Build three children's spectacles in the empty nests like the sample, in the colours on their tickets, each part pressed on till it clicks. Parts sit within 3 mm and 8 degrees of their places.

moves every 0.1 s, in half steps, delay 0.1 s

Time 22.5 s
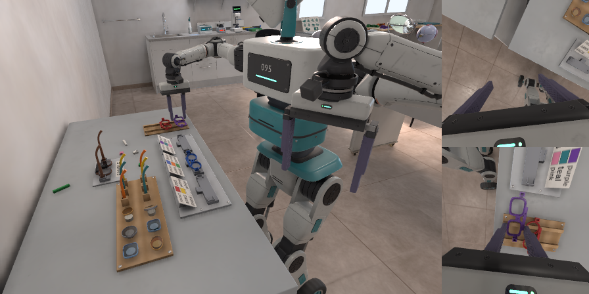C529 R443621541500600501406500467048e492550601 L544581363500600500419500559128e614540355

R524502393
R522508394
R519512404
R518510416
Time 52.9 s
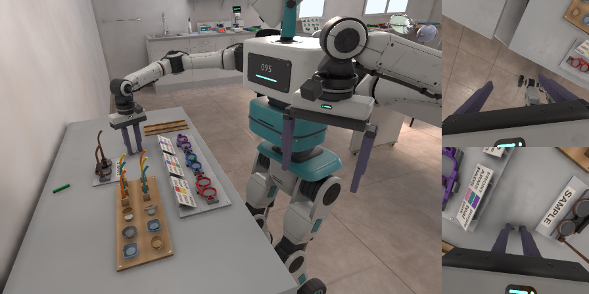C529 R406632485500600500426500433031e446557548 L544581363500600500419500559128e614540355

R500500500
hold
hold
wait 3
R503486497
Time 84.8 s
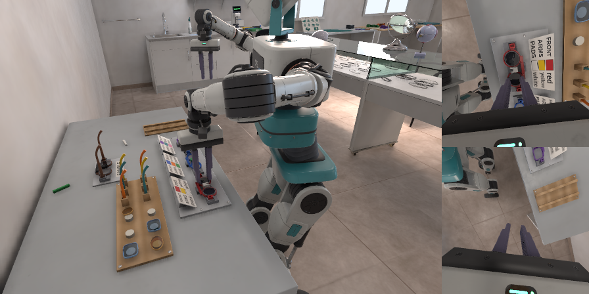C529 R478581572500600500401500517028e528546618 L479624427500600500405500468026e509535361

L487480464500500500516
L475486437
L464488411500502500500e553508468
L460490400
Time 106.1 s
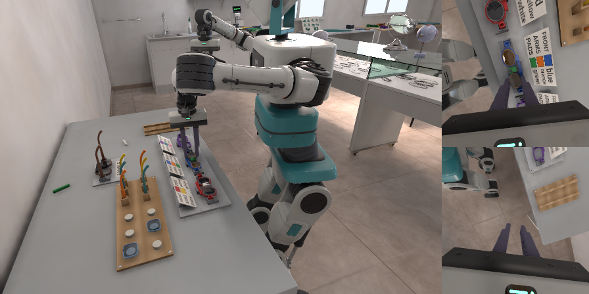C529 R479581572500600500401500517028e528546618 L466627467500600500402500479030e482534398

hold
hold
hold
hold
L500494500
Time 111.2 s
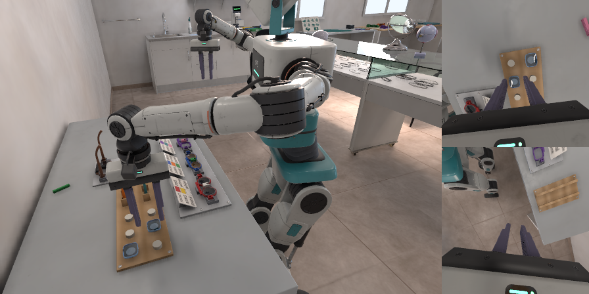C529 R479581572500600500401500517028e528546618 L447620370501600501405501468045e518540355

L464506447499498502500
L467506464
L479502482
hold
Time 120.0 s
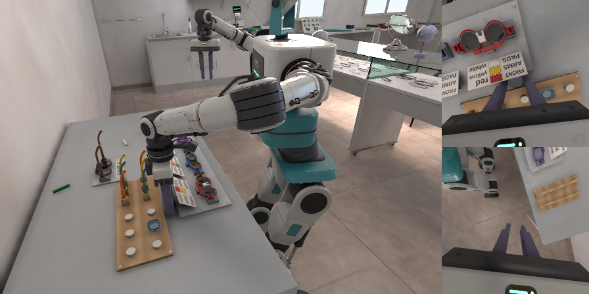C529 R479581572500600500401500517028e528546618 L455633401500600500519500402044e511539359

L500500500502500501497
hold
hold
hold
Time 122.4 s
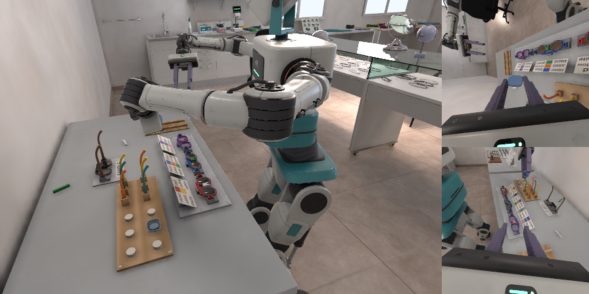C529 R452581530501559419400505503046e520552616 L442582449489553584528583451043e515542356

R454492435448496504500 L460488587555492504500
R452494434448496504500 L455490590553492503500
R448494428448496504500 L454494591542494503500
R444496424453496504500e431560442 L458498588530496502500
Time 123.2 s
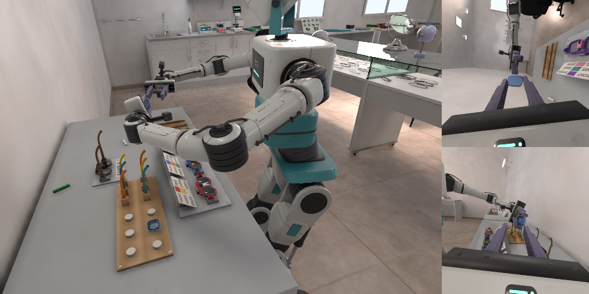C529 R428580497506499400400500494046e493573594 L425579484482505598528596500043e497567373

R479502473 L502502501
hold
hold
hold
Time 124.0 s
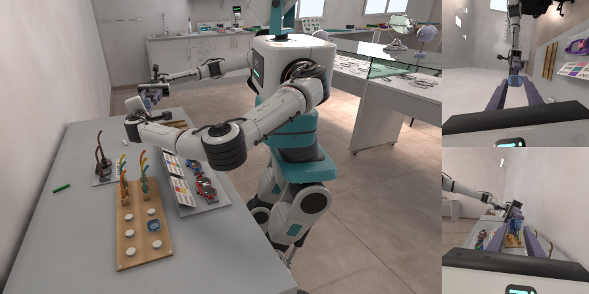C529 R426580486505500400400499495046e489574588 L425579484482506598528596500043e497567373

R502500481
R500500489
hold
hold
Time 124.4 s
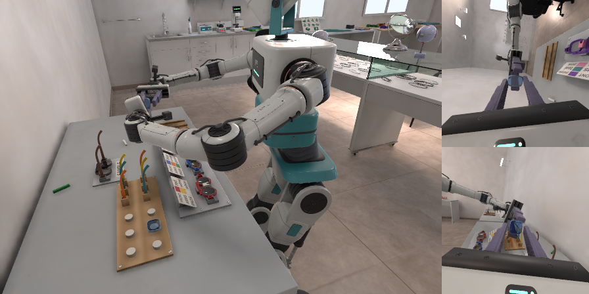C529 R426580483505500400400500495046e488574587 L425579484482506598528596500043e497567373

R499500502500500500488
hold
hold
hold
hold
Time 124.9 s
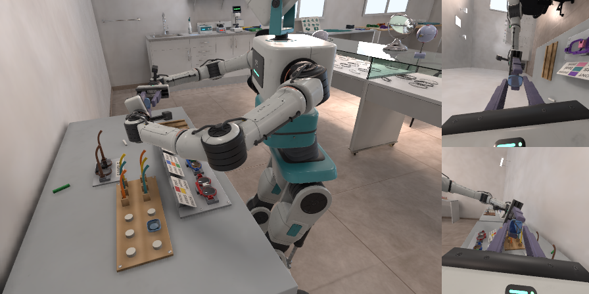C529 R426580483505500400400500495035e488574587 L425579484482506598528596499043e497567373

R501500498500500500497
hold
R500500500498500499496
R500500500498500499490
R500500500500500500500
hold
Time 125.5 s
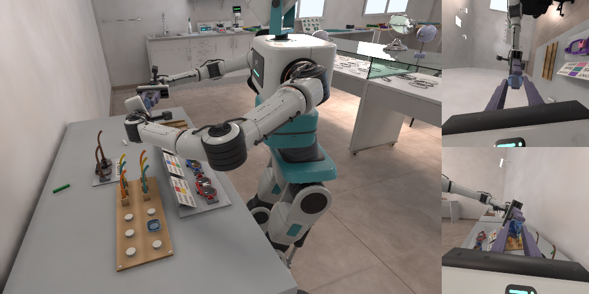C529 R426580483505499400400501495034e488575587 L425579484482506598528596500043e497567373

hold
R500500500500500500510 L500500500
R500500500500500500509
hold
hold
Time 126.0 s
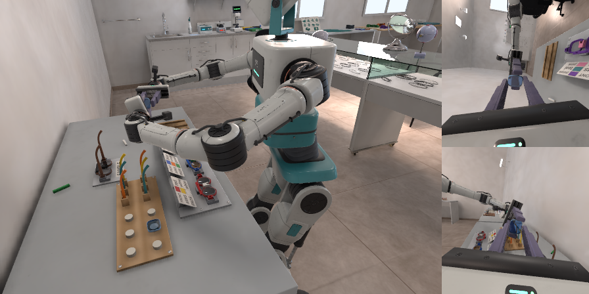C529 R426580483505500400400501495043e488575587 L425579484482506598528596500043e497567373

R501500498502502501500
R502500496504508502500
R502500496504510502500
hold
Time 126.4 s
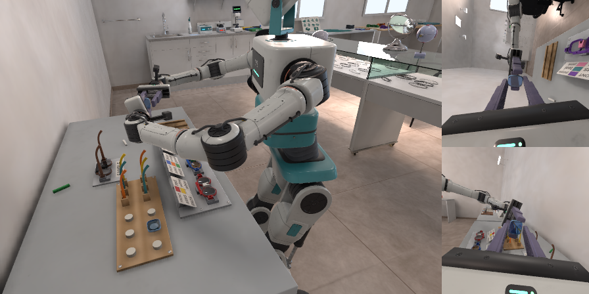C529 R426580482501501400400500499043e489574589 L425579484482506598528596499043e497567373

hold
hold
R500500500500500500491
hold
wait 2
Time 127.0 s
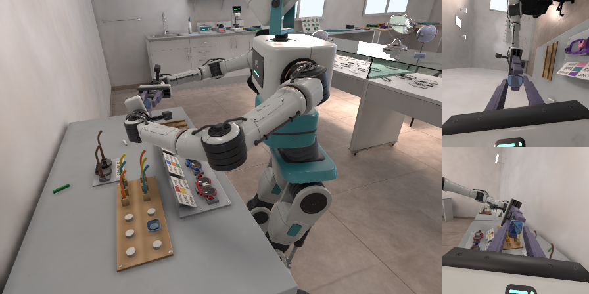C529 R426580482499502400400500501043e490574590 L425579484482506598528596499043e497567373

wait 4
L498500499500500500509
hold
hold
L500500500
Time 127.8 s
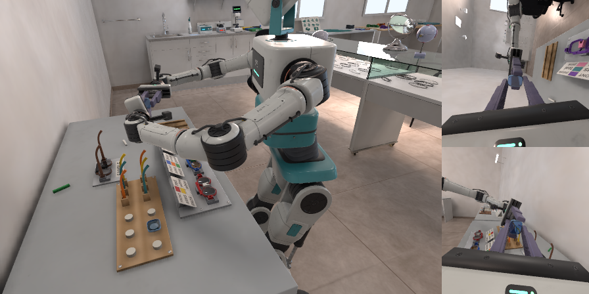C529 R426580482499502400400500501035e490574590 L425579484482506598528596499051e497567373

hold
hold
L502500490e502492494
L505498474
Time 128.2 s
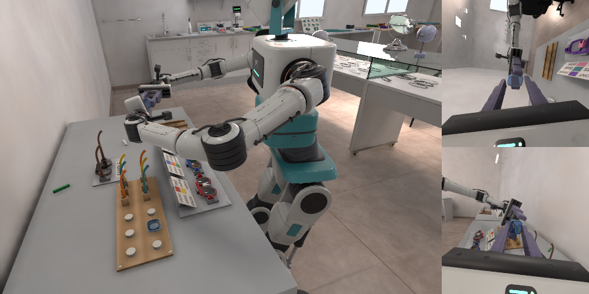C529 R426580482500502400400500500035e490574590 L425579483482506598528596499052e497566373

L518494453497502503497
L537492435489506504496
R508506508508498501500 L548492423477514508500
R523520523526494505500 L555498417464522513497
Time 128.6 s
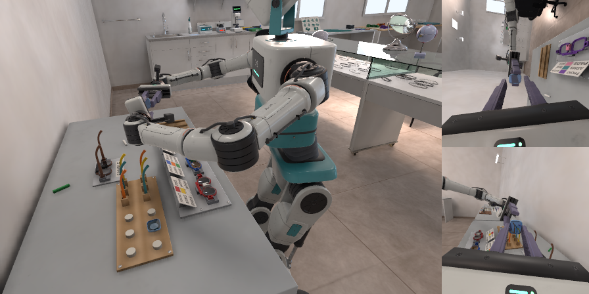C529 R427581483500504400400499500035e490573590 L432578470486514598524597490048e504560364

R530528532539492506500 L556504420455528518500
R532532531545492506500 L552508424451530518500
R532534527549492508500e499434517 L545510426451530518500
R528534525549490508500e498432510 L540510428451530518500
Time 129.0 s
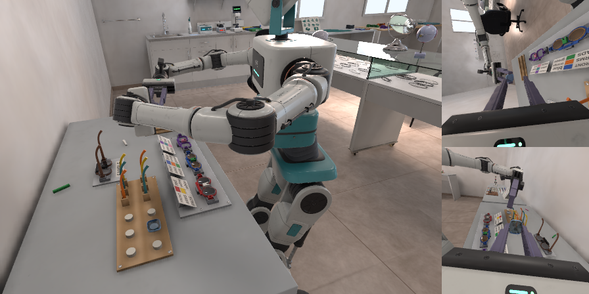C529 R433587489504532405400496494035e492564595 L442579455500542591508590458045e509550360

R527532524549490508500 L537512429449530517500
R527532523549490508500 L535512428449530517500
R528532521549490508500 L533514427451530518500e505454504
R524532519549492508500 L530514424451528518500
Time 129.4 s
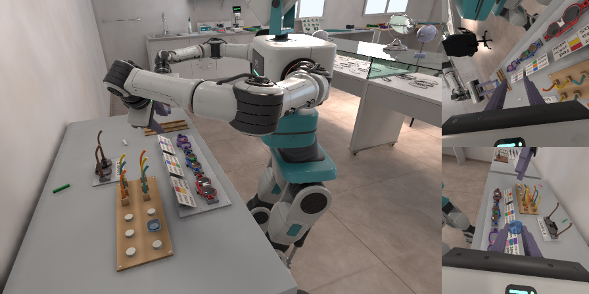C529 R440595495507568427402493484035e490548595 L451582437510576564480565426045e511538359

R524532519549492508500 L528514420451528518500
R524532521549490508500 L525516417451530518500
R522534520549490508500 L522516414452528516500
R524534521549492508500 L521518407452528516500
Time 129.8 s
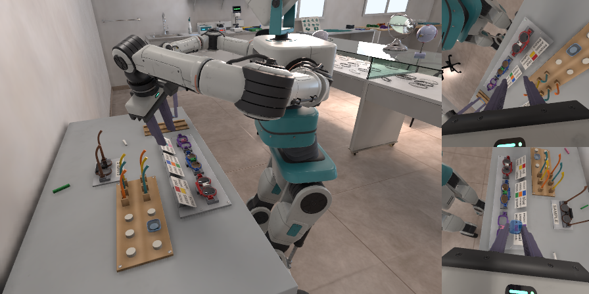C529 R444601499506589454403494476035e487540591 L456585421508594534459534416045e513533359

R524538521549492508500 L516520402454526515500
R522542520549492508500e474462439 L511520409461522514500e528496486
R521548518541492507500e477472442 L505518433475514509500
R520556515529494504500 L502508470
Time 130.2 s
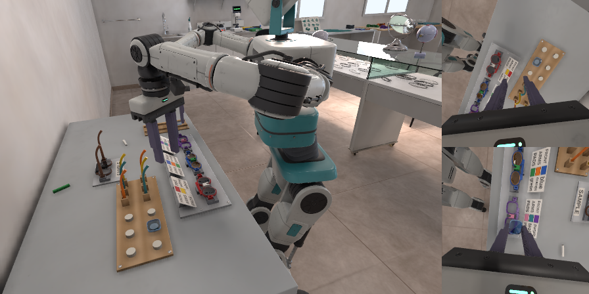C529 R449610503502599489405498469035e481532579 L459589400500600503442502419045e519531356

R516560509516496503500
R511554505 L499498502
R506536501
R502516501500500500500
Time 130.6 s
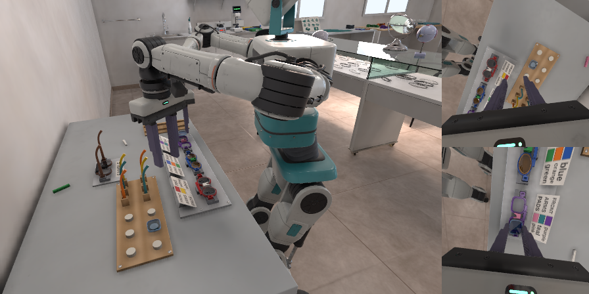C529 R452622505500600500406500467035e478533573 L459590398500600500441500419045e520532355

hold
hold
R501500498
R500504500
R500508500
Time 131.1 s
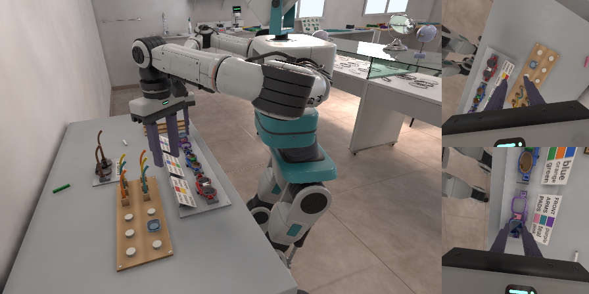C529 R452623505500600500406500467035e477534573 L459590398500600500441500419045e520532355

R499512502
R499514502
R500512500
R500508500
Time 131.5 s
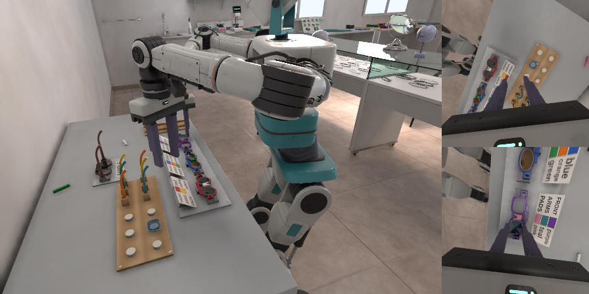C529 R452626506500600500406500467035e477535573 L459590398500600501441500419045e520532355

R500504500500498500506
hold
R500500500500500500500
hold
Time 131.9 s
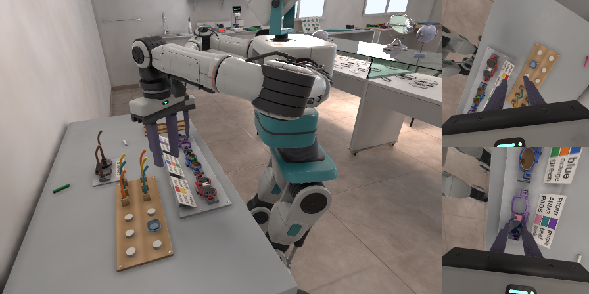C529 R452627506500600500406500466035e477536572 L459590398500600501441500419045e520532355

hold
hold
R500496500
R500490500
R500490500500500500482
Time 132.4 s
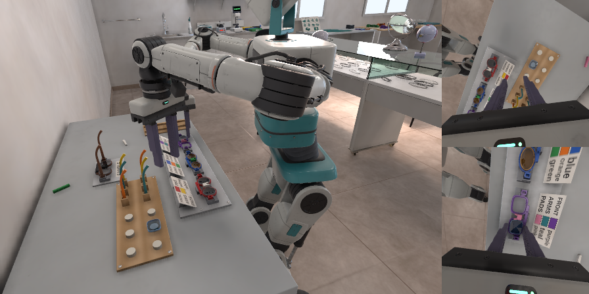C529 R452626505500600500406500466041e477536572 L459590398500600501441500419045e520532355

R500494500
hold
hold
hold
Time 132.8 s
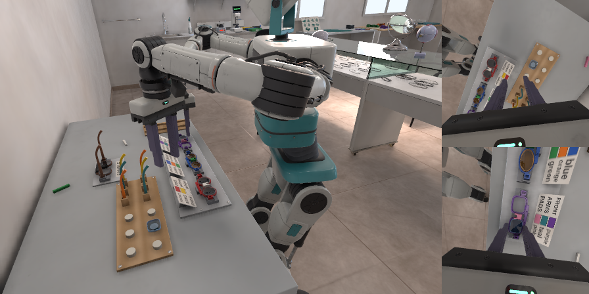C529 R452625505500600500406500466030e477535573 L459590398500600501441500419045e520532355

hold
R500504500
R500510500
R500510500
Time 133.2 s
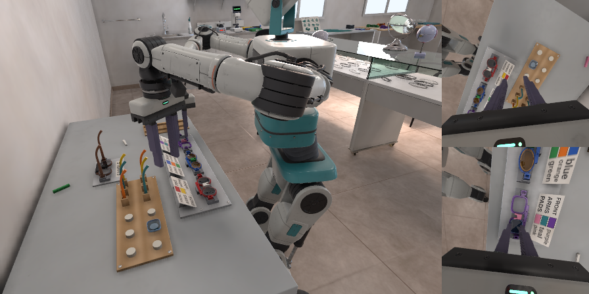C529 R452626506500600500406500466023e477535573 L459590398500600501441500419045e520532355

hold
hold
R500510500
R500520500
R500528500
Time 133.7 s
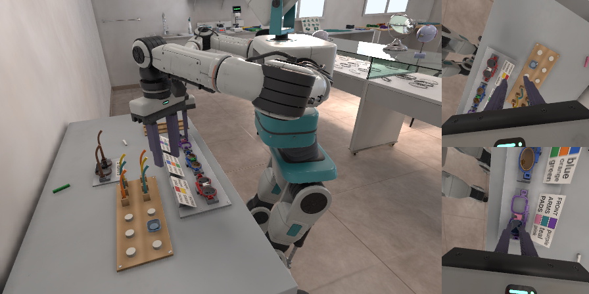C529 R452626505500600500406500466023e477536572 L460589398500600501441500419045e520532355

R500534500
R500536500
R500532500
R499518502
R500504500
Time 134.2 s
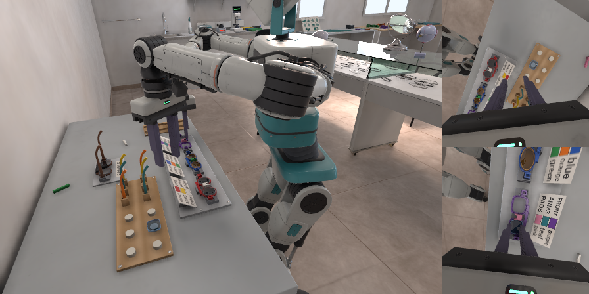C529 R452626506500600500406500466023e477536572 L460589398500600500441500419045e520532355

R500500500
hold
hold
hold
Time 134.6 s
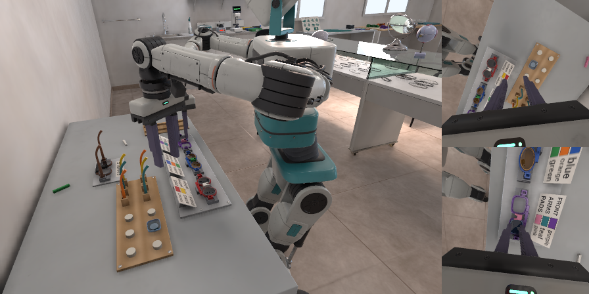C529 R452626505500600500406500466023e477536572 L459590398500600501441501419045e520532355

R501482503 L491520485500508500500
R502462510 L483540469500516500500
R508456523e518472525 L481556459500530500500
R517460542 L478568456499546502500
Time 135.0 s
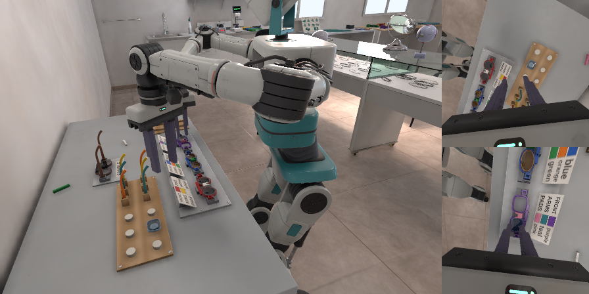C529 R452621507500600500406500466023e479533576 L457595394500600501434501425045e521535354

R524456560 L478578456499552502500
R528450571 L479580458500550500500
R530448576 L481570463500542500500
R530448576 L483558469499532502500
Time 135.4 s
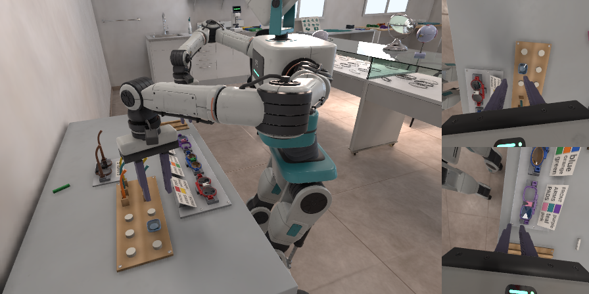C529 R458611521500600500406500466023e490529591 L452612384501600501411501455045e520541354

R530448576 L486546472499520502500
R530448578e568494560 L489536476497510501500
R531450581 L492518488e494496504
R533454581 L497504497500502500500e497496501
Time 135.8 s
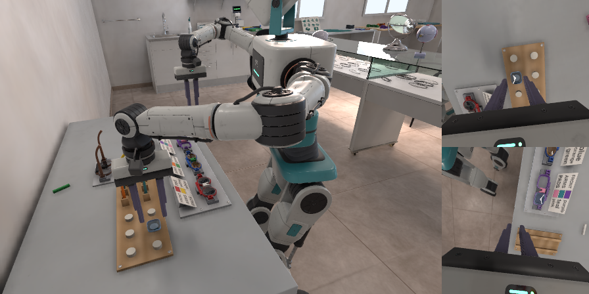C529 R465599538500600499406500466023e505529605 L449622378500600500406500467045e519543354

R533456581 Le500498500
R533458581
R534460584
R532460583
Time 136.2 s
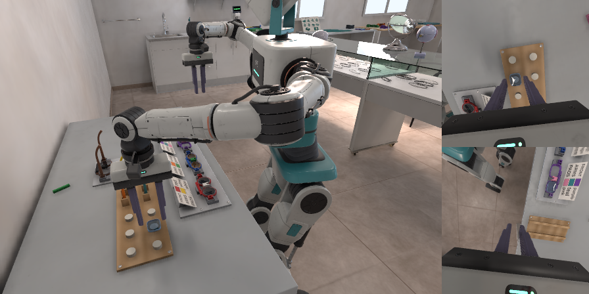C529 R472589556500600499406500466023e522535615 L449622378500600500405500468045e519543354

R530462576
R525466563
R514480539
hold
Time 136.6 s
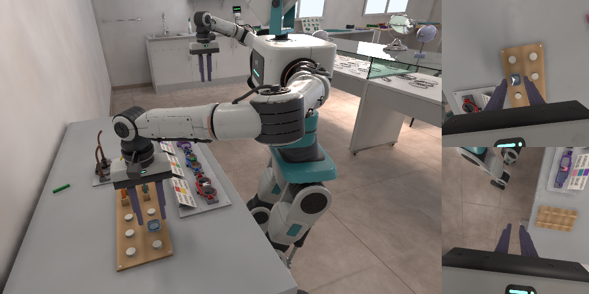C529 R478582571500600499406500466023e531541619 L449622378500600500405500468045e519543354

hold
hold
L500514500
L499526502
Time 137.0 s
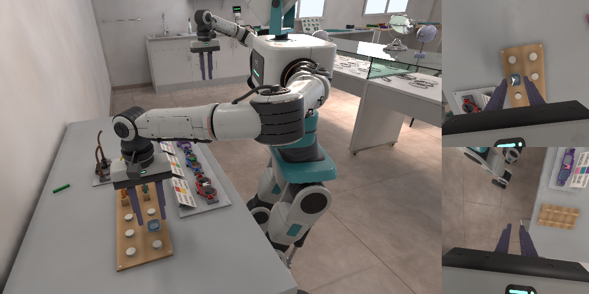C529 R478581572500600500406500466023e531540618 L449622378500600500405500468045e519543354

L500530500
L500526500
L502516501
hold
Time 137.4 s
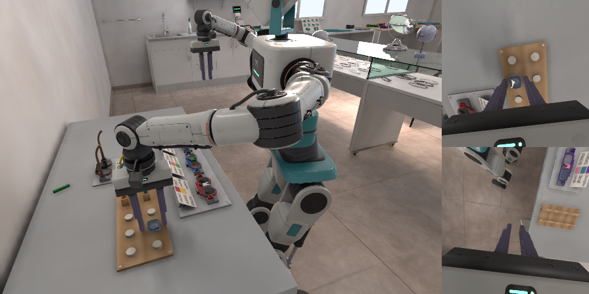C529 R478581572501600500406501466023e531540618 L449628379500600500405500468045e518545354

hold
L500500500500500500488
hold
hold
hold
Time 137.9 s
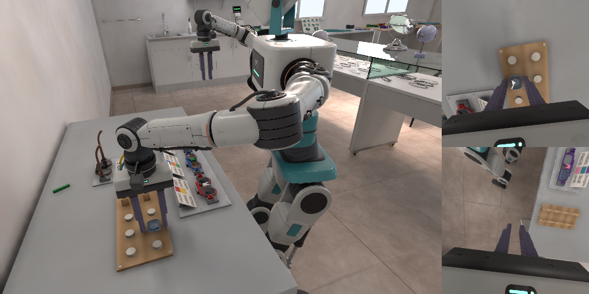C529 R478581572501600500406501466023e531540618 L449628379500600500405500468045e518545354

hold
hold
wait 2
L499486502
L500472511
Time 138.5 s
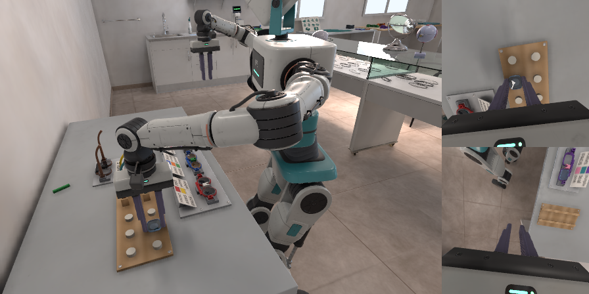C529 R478581572501600500406501466023e531540618 L449628379500600500405500468034e518545354

L503470529
L506476548
L509474571
L512474588
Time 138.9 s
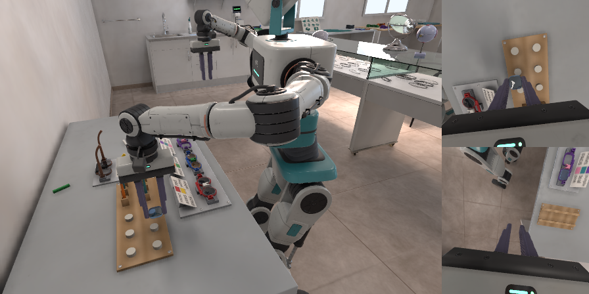C529 R478581572501600500406501466023e531540618 L450621389500600500405500468034e516542355

L517480597e472482519
L520486600e466482524
L520492600e462488527
L520500600e458490532
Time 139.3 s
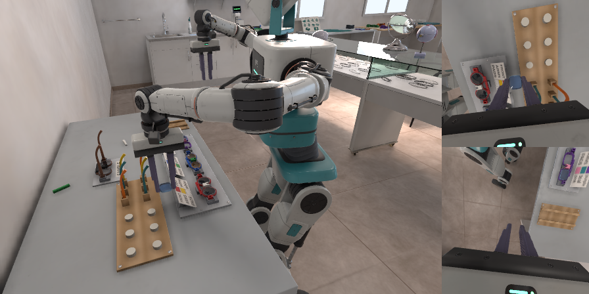C529 R478581572501600500406501466023e531540618 L454617411500600500405500468034e509539361

L521502603e456488538
L522500601502498501500
L520502600
L518504601
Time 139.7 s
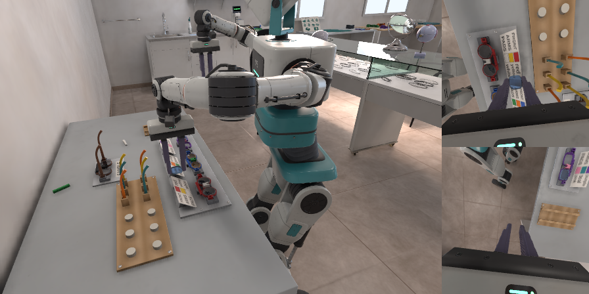C529 R478581572501600500406501466023e531540618 L459618434499600500406499467034e498537371

L513504601
L510504602
L509506602e452494582
L504504602
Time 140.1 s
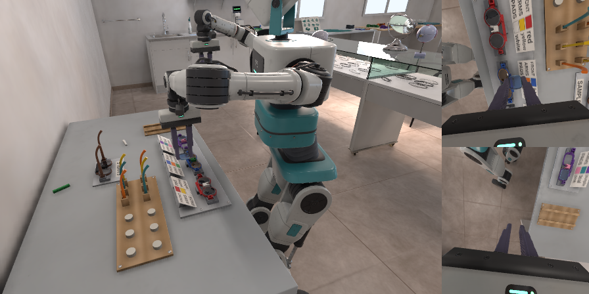C529 R478581572501600500406501466023e531540618 L462619454500600500406500467034e489537383

L497504603
L492506601
L486504594
L483504584
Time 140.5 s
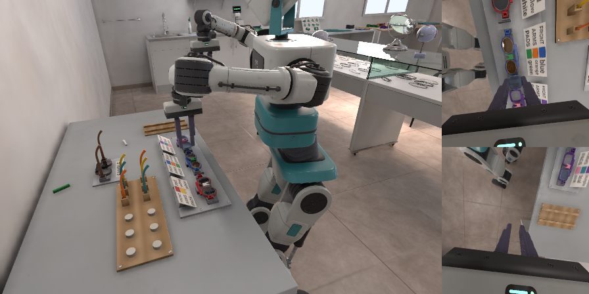C529 R478581572501600500406501466023e531540618 L461620476500600500406500467034e480537403

L483506565
L486508542
L492514523
L495518511
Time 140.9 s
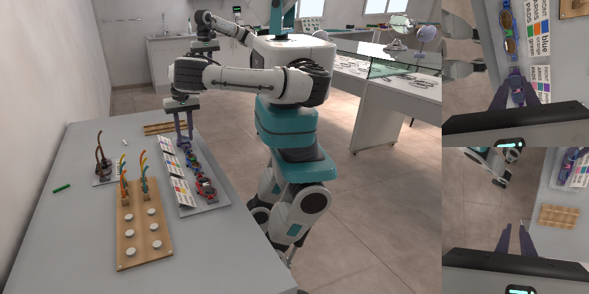C529 R478581572501600500406501466023e531540618 L458621489500600500406500467034e477539417

L498512506
hold
hold
hold
L500506496
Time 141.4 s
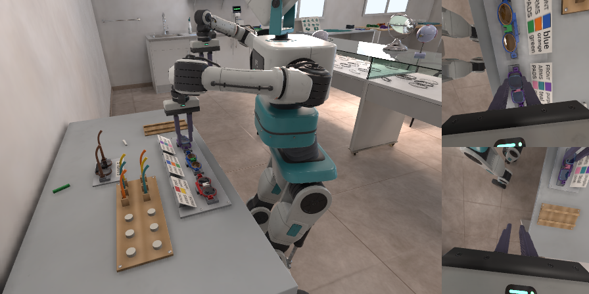C529 R478581572501600500406501466023e531540618 L457624490500600500406500467034e477541419

L502512494500502500500
L502512494
L501510498
L500510500
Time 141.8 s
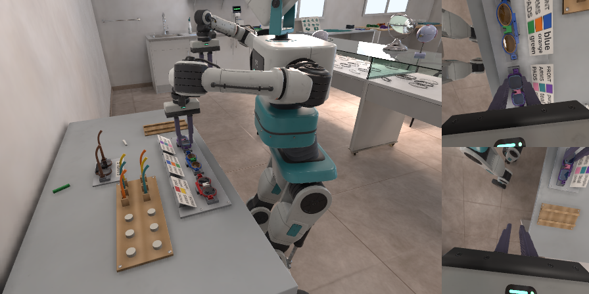C529 R478581572501600500406501466023e531540618 L458626489500600500405500468034e477542418

L500508500500500500506
hold
hold
L500500500
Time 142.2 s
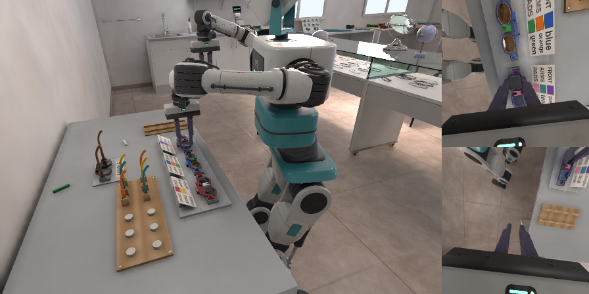C529 R478581572501600500406501466023e531540618 L458627489500600500405500468038e477543418

hold
L500494500
L500488500500500500482
L500490500
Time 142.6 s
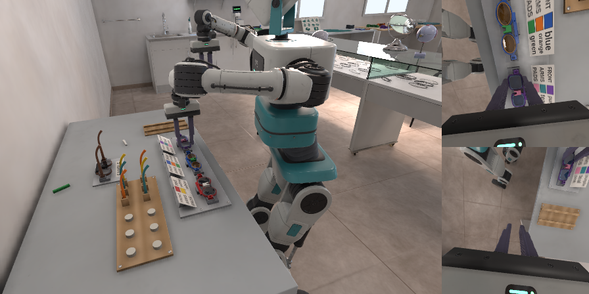C529 R478581572501600500406501466023e531540618 L458626489500600500405500468040e477542418

hold
hold
hold
L500506500
L500510500
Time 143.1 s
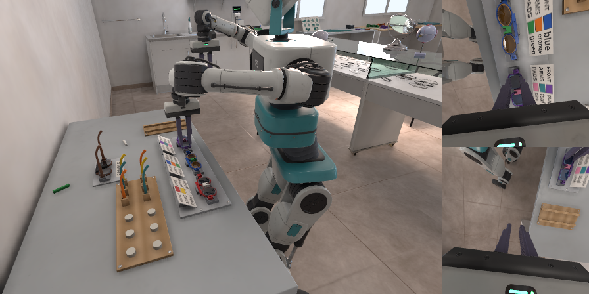C529 R478581572501600500406501466023e531540618 L458625489500600500405500468022e477542418

L500508500
hold
hold
R500500500 L500512500
L500520500
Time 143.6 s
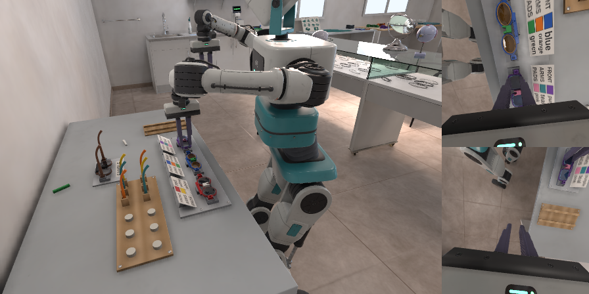C529 R478581572501600500406500466023e531540618 L458626489500600500405500468022e477542418

L500528500
L500534500
L500536500
L500532500
